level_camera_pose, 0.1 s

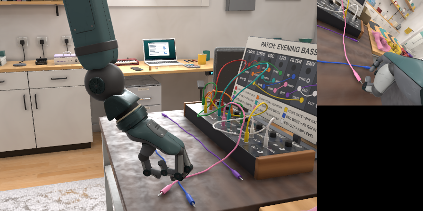R 12 329 576, 1 100 4, 95 0 -30, 8, tips 18 31 107, 18 64 108, 6 44 74. Camera 1188, 0 28 96, 100 1 0
R503582394501600504595500470008t500500500i500500500m500500500

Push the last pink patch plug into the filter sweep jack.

R503583394501600504595500470008
